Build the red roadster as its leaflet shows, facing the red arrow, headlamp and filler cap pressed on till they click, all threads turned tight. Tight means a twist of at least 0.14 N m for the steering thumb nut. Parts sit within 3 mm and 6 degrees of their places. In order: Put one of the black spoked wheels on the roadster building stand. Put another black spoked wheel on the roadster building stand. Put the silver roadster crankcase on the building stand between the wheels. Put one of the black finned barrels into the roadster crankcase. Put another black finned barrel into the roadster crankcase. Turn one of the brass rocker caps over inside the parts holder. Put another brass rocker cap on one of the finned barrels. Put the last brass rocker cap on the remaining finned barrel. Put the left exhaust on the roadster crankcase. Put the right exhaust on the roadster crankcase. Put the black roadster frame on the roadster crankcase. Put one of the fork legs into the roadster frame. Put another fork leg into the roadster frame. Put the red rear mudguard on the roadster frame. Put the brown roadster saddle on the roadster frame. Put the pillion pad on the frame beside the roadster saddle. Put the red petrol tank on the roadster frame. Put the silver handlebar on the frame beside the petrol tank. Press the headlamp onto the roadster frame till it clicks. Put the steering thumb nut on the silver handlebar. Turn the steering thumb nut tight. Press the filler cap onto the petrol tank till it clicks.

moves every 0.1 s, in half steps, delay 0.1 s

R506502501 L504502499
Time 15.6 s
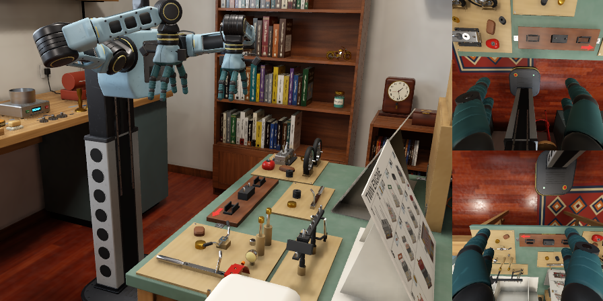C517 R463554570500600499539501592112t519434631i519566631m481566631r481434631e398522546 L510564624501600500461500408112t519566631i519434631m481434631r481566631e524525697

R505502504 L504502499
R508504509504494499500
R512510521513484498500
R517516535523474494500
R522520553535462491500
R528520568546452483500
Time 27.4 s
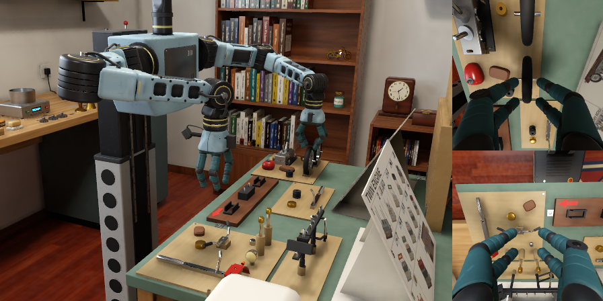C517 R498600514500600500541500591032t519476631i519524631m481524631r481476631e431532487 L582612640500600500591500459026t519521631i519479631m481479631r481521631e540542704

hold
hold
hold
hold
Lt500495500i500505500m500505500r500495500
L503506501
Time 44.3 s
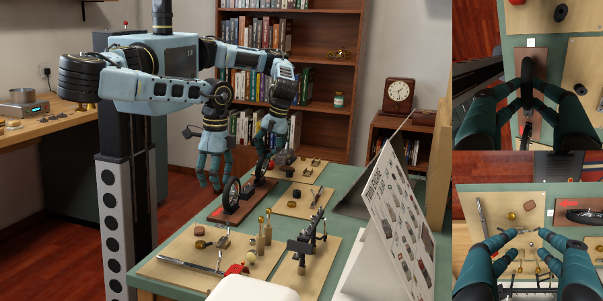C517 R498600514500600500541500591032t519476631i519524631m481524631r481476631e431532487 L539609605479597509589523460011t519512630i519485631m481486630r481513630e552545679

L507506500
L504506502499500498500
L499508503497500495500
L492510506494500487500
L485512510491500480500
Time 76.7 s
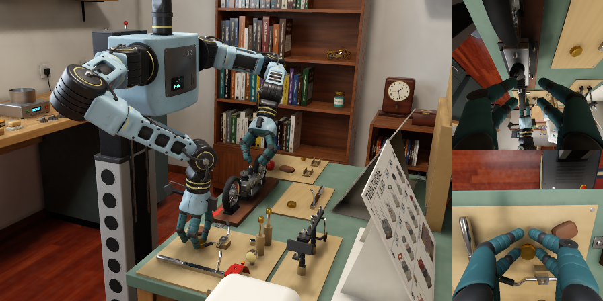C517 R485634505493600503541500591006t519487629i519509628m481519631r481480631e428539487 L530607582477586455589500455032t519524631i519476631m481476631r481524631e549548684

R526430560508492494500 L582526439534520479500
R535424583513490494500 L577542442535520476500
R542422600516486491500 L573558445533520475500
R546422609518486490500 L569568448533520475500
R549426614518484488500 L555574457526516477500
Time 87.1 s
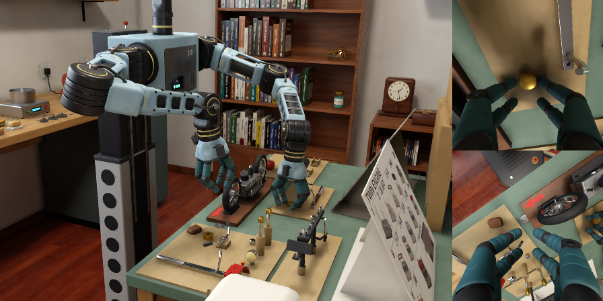C517 R499609532516598506581483555016t518484631i519516631m481516631r481484631e434537486 L553635564494600493578500437032t519524631i519476631m481476631r481524631e548555641

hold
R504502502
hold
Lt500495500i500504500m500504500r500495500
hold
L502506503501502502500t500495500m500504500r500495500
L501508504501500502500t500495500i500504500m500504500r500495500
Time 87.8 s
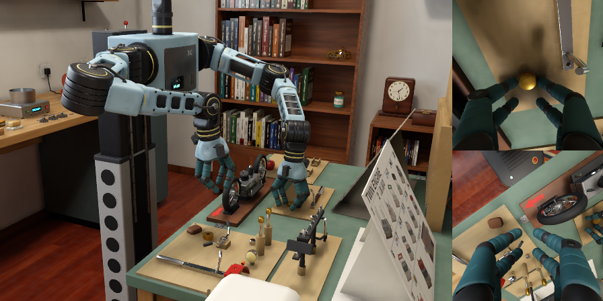C517 R499609533516598506581483555016t518484631i519516631m481516631r481484631e434537486 L553635564495600493578499437028t519522631i519478631m481478631r481521631e548555641

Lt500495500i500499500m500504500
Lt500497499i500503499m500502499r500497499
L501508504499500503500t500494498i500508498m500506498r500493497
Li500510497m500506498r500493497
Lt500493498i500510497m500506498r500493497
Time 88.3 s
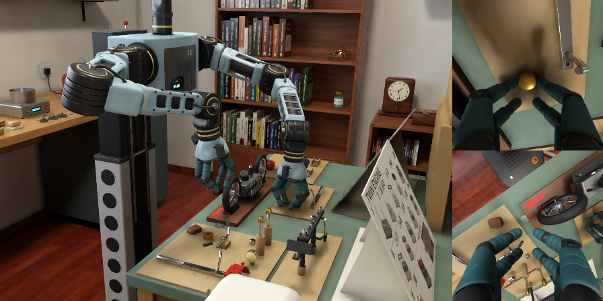C517 R499609533516598506582483555016t518484631i519516631m481516631r481484631e434537486 L553635564495600493577499437025t519520631i519479631m481482630r481516631e548555641

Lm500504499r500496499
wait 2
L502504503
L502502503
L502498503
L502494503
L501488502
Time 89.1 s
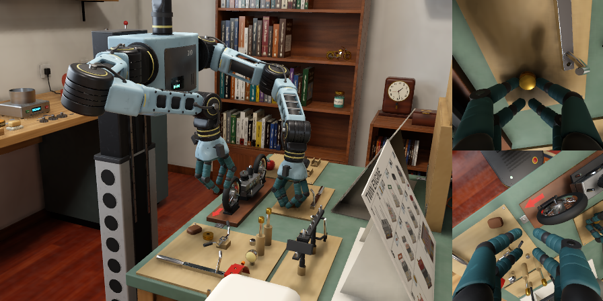C517 R499609533516598506581483555016t518484631i519516631m481516631r481484631e434537486 L553635564494600493577500437023t519519631i519480630m481489628r481509628e548555641

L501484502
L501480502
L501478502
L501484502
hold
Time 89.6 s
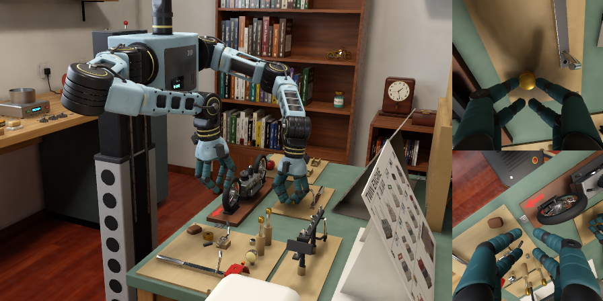C517 R499609533516598506581483555016t518484631i519516631m481516631r481484631e433537487 L553632564494600493577500437023t519519631i519480631m481489628r481509628e548553642

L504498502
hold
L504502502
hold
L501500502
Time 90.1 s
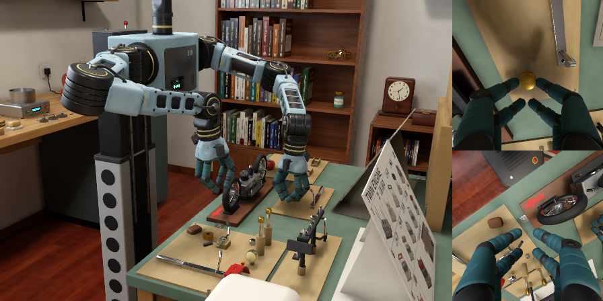C517 R499609533516598506581483555016t518484631i519516631m481516631r481484631e433537487 L553630564494600493577500437023t519519631i519480631m481489628r481509628e549552642

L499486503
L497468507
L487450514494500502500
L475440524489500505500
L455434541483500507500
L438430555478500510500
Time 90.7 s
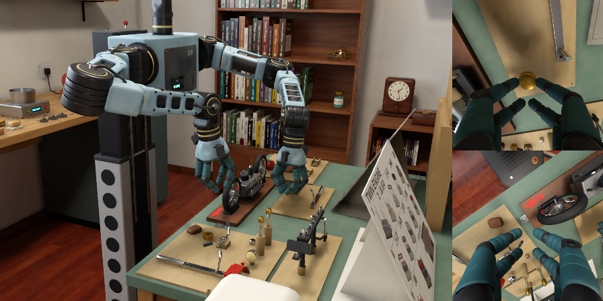C517 R499609532516598506581483555016t518484631i519516631m481516631r481484631e433537487 L551624565494599490577499437023t519519631i519480631m481489628r481509628e551549647

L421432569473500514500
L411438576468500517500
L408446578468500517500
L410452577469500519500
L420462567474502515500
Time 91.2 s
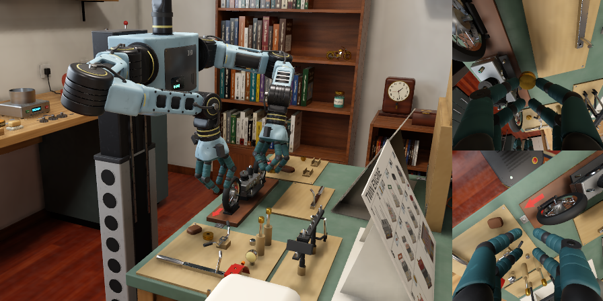C517 R499609533516598506581483555016t518484631i519516631m481516631r481484631e433537487 L536610577487595472578492438023t519519631i519480631m481489628r481509628e553545670

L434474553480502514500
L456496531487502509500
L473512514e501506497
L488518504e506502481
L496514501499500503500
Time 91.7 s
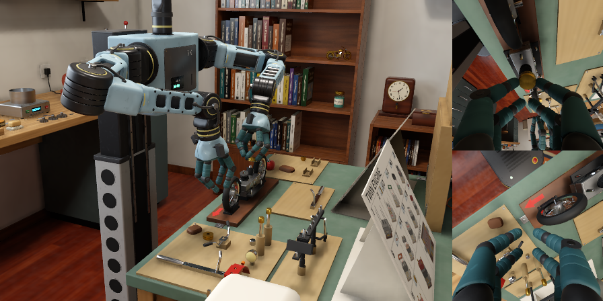C517 R499609533516598506581483555016t518484631i519516631m481516631r481484631e433537487 L524605586481590460578490439023t519519631i519480631m481489628r481509628e550546685

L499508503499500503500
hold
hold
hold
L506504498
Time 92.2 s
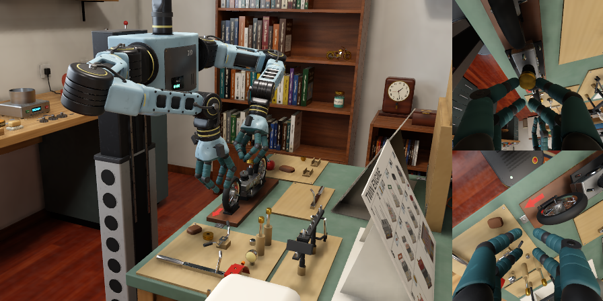C517 R499609533516598506581483555016t518484631i519516631m481516631r481484631e433537486 L522607586479589459578490439023t519519631i519480631m481489628r481509628e550546685

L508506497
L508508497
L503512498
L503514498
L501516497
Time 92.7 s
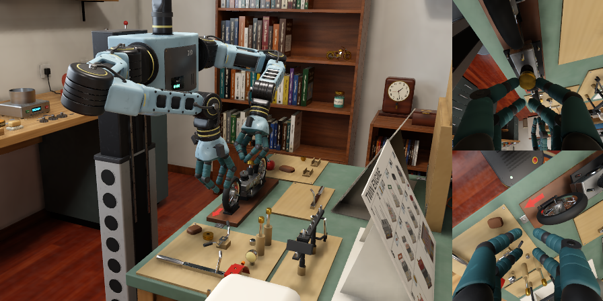C517 R499609533516598506581483555016t518484631i519516631m481516631r481484631e433537486 L523608585479589459578490439023t519519631i519480631m481489628r481509628e550546684

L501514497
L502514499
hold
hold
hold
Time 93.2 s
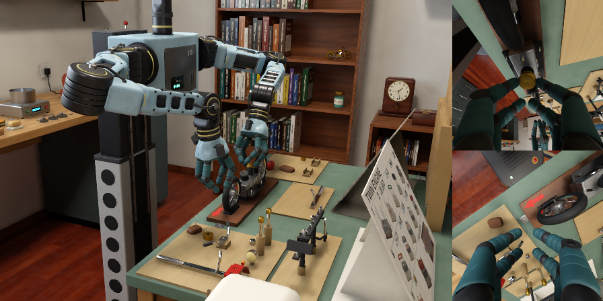C517 R499609533516598506581483555016t518484631i519516631m481516631r481484631e433537486 L522610584479589459578490439023t519519631i519480631m481489628r481509628e550548683

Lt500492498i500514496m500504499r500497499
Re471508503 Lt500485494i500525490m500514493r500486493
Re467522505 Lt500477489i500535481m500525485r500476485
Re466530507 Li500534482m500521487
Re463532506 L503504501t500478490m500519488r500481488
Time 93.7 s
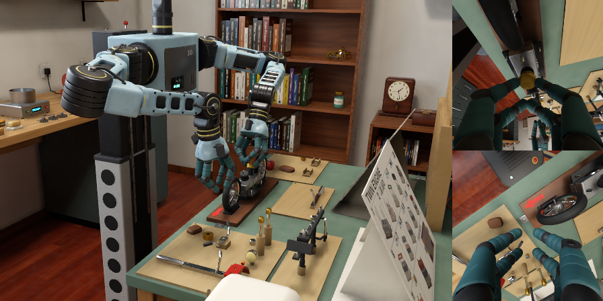C517 R499609533516598506581483555016t518484631i519516631m481516631r481484631e433539487 L522610584479589459578490439020t519517630i519481630m481494627r481504626e550548683

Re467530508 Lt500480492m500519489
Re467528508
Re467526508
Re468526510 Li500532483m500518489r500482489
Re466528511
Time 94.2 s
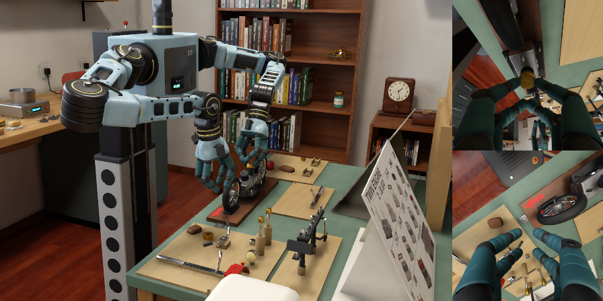C517 R499609533516599506581483556016t518484631i519516631m481516631r481484631e431546488 L522610585479589460578490439019t519517630i519482630m481494627r481504626e550548683

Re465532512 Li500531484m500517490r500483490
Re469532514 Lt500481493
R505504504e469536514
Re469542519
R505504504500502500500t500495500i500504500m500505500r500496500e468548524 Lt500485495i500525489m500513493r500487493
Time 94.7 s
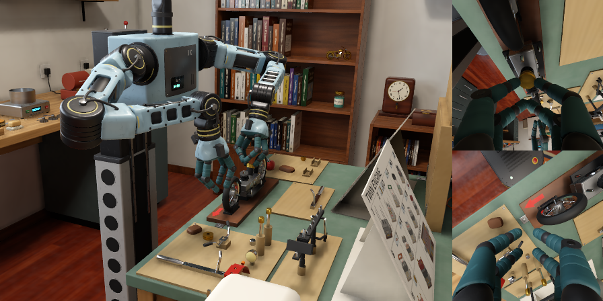C517 R499609533516598507581483556016t518484631i519516631m481516631r481484631e428556490 L523610585479589460578490439019t519517630i519482630m481494627r481504626e550547683

R503506498505514504500t500490500i500510500m500510500r500490500e468532520 Lt500494498i500510497m500505498r500495498
R501508494512526506500r500491500 L503508501500502500500t500501500i500499500m500499500r500501500
R502510492518538509500 Lt500503500i500497500m500497500r500503500
R503510491521544510500 L503504501501500502500t500505500i500496500m500496500r500505500
R504510492523546509500i500501500 L506490505t500508500i500493500m500488502r500513502
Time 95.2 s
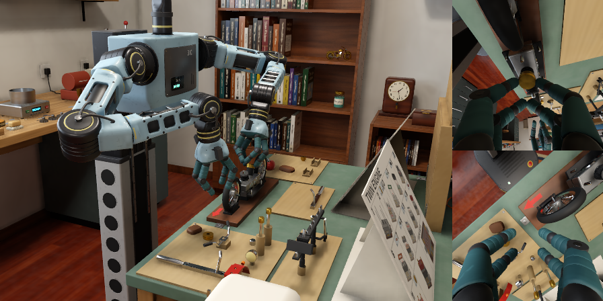C517 R499610532514598511589482543035t518475631i519525631m481525631r481475631e425565495 L522610584479589460578490438025t519520631i519478631m481492627r481507627e550548683

R503510493524546510500 L512474511501500502500t500507500i500493500m500486503r500515503
R503508493524546510500 L528470505506512498500t500503500i500498500m500487503r500514503
R503508493522546511500 L546476493513526494500r500509502
R503510491523546509500 L571488476524546489500m500495501
R505512489525546505500 L591494459531562486500m500497501r500503501
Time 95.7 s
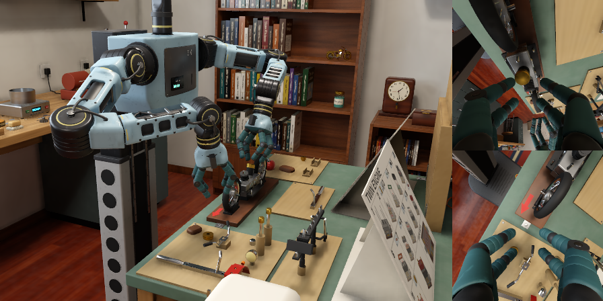C517 R498611530513597522598484511035t518474631i519526631m481526631r481474631e422563494 L526606585478591465573492432036t519526631i519474631m481477630r481523630e551545682

R504514488524546500500 L604500450536572485500
R502514489525548497500e450424491 L606504446537576484500
R503514491525546495500e453418491 L606508449538576481500
R504512495525544495500 L602514451535576476500
R504510495524544496500 L601520452530576470500
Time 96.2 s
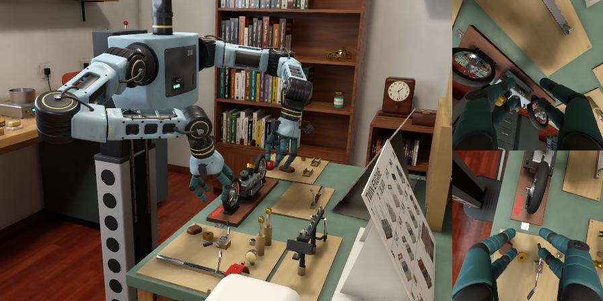C517 R497613527522592533596485476035t518474631i519526631m481526631r481474631e414554493 L546606576479598499533506406036t519526631i519474631m481475631r481525631e554542657

R503510493525544497500 L599526454526578463500
R500512490524546496500 L602534454523578460500
R496514488523546494500 L600538455522578458500
R495514489522548490500 L593538458519572460500
R496514491521548488500 L578534466515564465500
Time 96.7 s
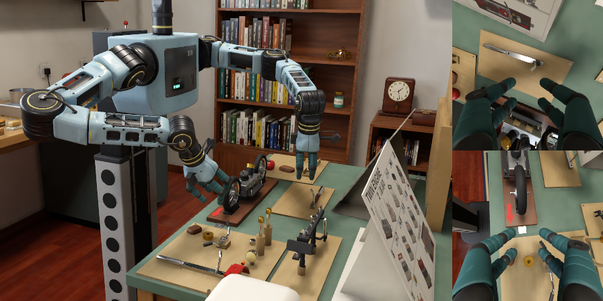C517 R497614525537584539584488447035t518474631i519526631m481526631r481474631e405554498 L566612567506598521485522404036t519526631i519474631m481475631r481525631e547541632

R497514492519548485500 L557536477511546473500
R497512492519546485500 L538538488506528484500
R498512494517546483500 L519534496
R497512492517546483500
R498512494517546483500e452534599
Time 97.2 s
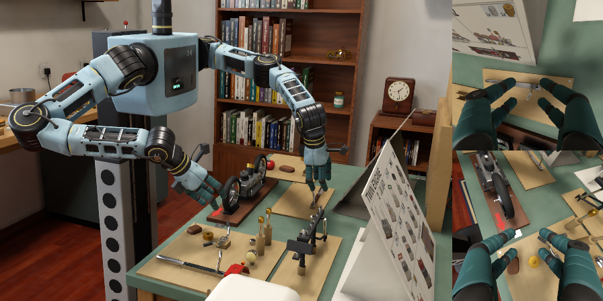C517 R496616523557574535561490422035t518474631i519526631m481526631r481474631e392565513 L575618562524594523465531412036t519526631i519474631m481475631r481525631e540544622

R498512494517546483500e456530598
R499512496515546480500
R499514496511546478500
R499512496509546477500
R499512496506548477500
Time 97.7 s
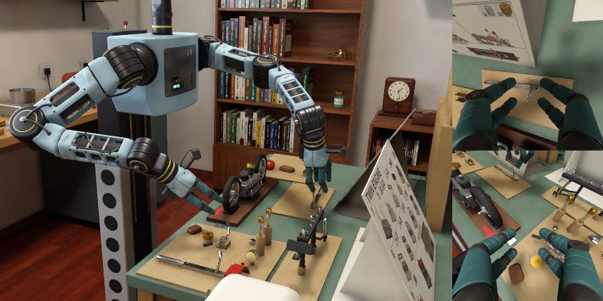C517 R495617521576562522533493406035t518474631i519526631m481526631r481474631e384571532 L576618562525594523465531412036t519526631i519474631m481475631r481525631e539545621

R499512496506548477500
R499512496506548477500
R499512496506546477500
R501512497507546475500
R503512498503546476500
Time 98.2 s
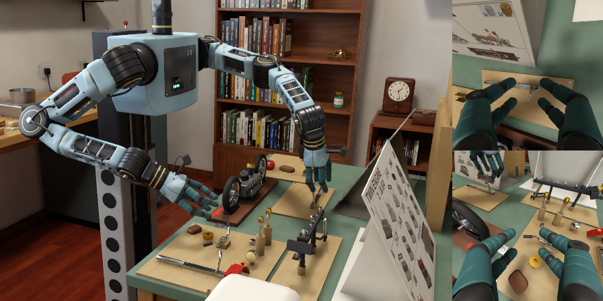C517 R494619519587549500503494400035t518474631i519526631m481526631r481474631e381574553 L576618562525594523465531412036t519526631i519474631m481475631r481525631e539545621

R505510497499546474500
R508508497495546475500
R505512497493546476500
R498516494494548477500
R497518492492548478500
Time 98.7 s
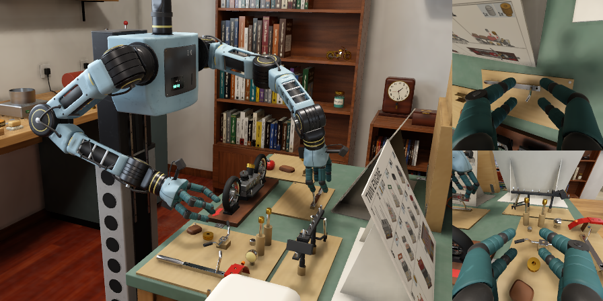C517 R494620517590531469469496405035t518474631i519526631m481526631r481474631e382574566 L576618563525594523465531412036t519526631i519474631m481475631r481525631e539545621

R498516494492548478500
R502514496491546477500
R503518501494540480500
R502524499494530485500
R502522499
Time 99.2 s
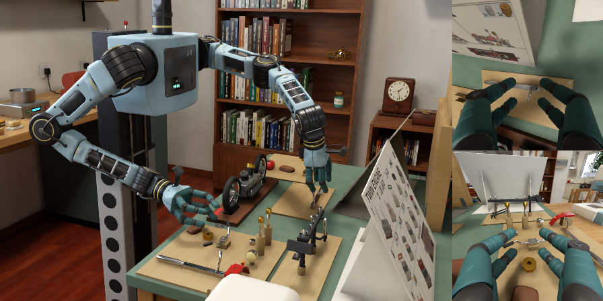C517 R493623515580517442441499419035t518474631i519526631m481526631r481474631e384578560 L576618562525594523465531412036t519526631i519474631m481475631r481525631e539545621

hold
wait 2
R504502502500500500500
hold
hold
R503514498500504500500
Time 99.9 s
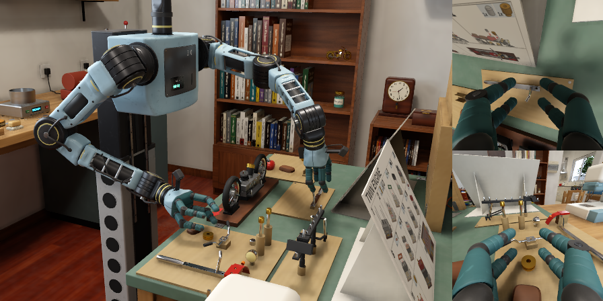C517 R493625515577514438437500422035t518474631i519526631m481526631r481474631e386580561 L576618562525594523465531412036t519526631i519474631m481475631r481525631e539545621

R505526497500508500500
R505534497
R506536498
R504532499
R503528501
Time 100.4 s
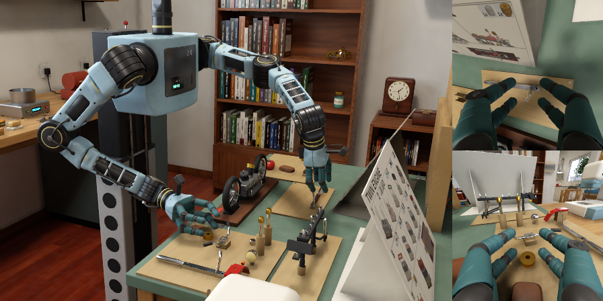C517 R493629514575513435434500424035t518474631i519526631m481526631r481474631e389583562 L576618562525594523465531412036t519526631i519474631m481475631r481525631e539545621

hold
hold
hold
hold
Rt500506500i500495500m500495500r500505500
R501502502
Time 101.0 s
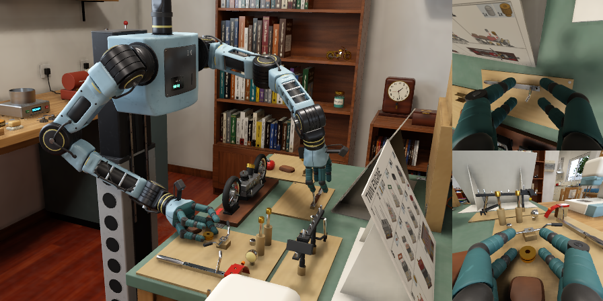C517 R493633514575514435434500425035t518474631i519526631m481526631r481474631e390584561 L576618562525594523465531412036t519526631i519474631m481475631r481525631e539545621

Rt500506500m500495500r500505500
R502502503498500501500t500506500i500495500m500495500r500505500
R502502503500500500500i500495500m500495500r500505500
Rm500499500r500500499
Rt500503499i500497499m500494498r500505498
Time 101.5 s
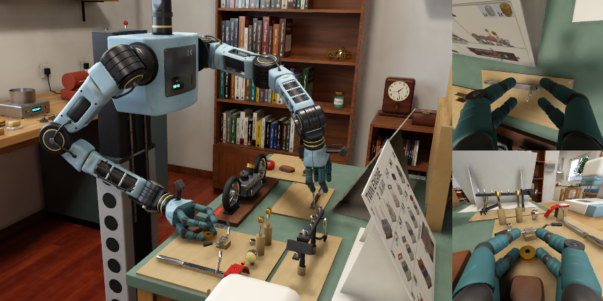C517 R493633514575514435434500425020t518483631i519519631m481521632r481479632e390584561 L576618562525594523465531412036t519526631i519474631m481475631r481525631e539545621

R503502501498500501500t500500499i500499500m500495499r500505499
Ri500499500m500494499r500506500
Rt500499500m500494499r500507500
R503502501500500500500m500493499
Rm500492499r500508499
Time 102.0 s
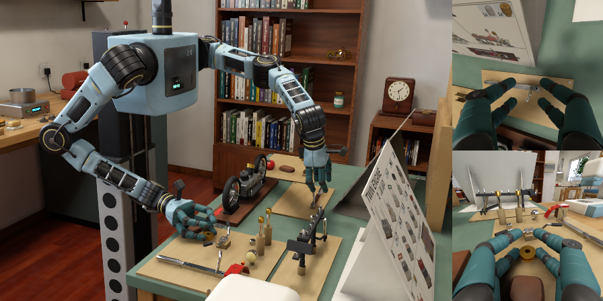C517 R493633514575514435434499425016t518484631i519516631m481520632r481480632e390584561 L576618562525594523465531412036t519526631i519474631m481475631r481525631e539545621

Rm500491498r500509498
hold
Rm500490497r500510497
Rm500489497r500511497
Rm500488496r500511496e494496477
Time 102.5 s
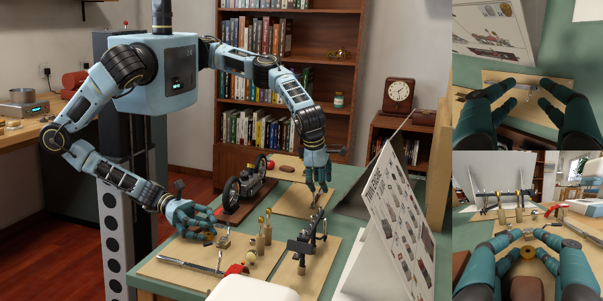C517 R493633514575514435434500425016t518484631i519516631m481520632r481480633e390584561 L576618562525594523465531412036t519526631i519474631m481475631r481525631e539545621

Rr500512496e492496442
Rm500487495e496492399
R504502502m500487495r500512495e503490364
Rm500486495e517486348
R503504501501500502500r500513495e530482346 L502504503
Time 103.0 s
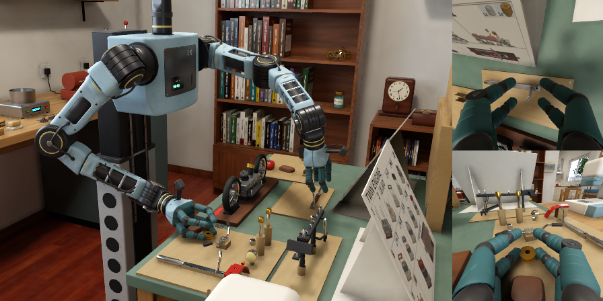C517 R493632515575513435434500425016t518484631i519516631m481519632r481481632e390584550 L576618562525594523465531412036t519526631i519474631m481475631r481525631e539545621

Rm500485495e543478351
Rr500514495e554476360
Rm500484494e564474374
Re570474386
Rr500515495e573472401
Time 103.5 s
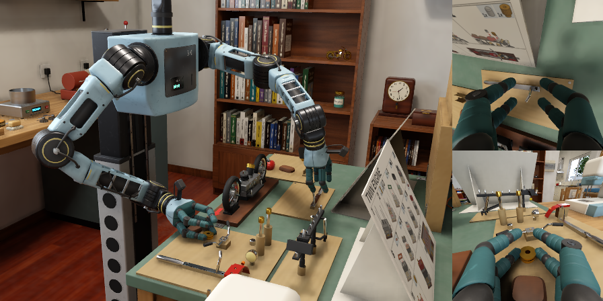C517 R494633515575514435435501424016t518484631i519516631m481519632r481482631e398582524 L576618562525594523465531412036t519526631i519474631m481475631r481525631e539545621

Rm500483493e574472413
R502502499m500482493r500516495e574474425
Re574474435
Rm500482493r500517494e573476445
Rm500481493e574476452
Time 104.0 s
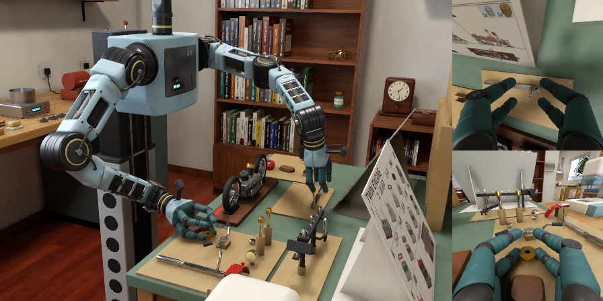C517 R493633515575514435434500425016t518484631i519516631m481519632r481481632e413578508 L576618562525594523465531412036t519526631i519474631m481475631r481525631e539545622

Rr500518494e573476457
Rm500481492e576476462
R503500501m500480492r500519493e562478470
R503496501e539480478
R504488502r500520493
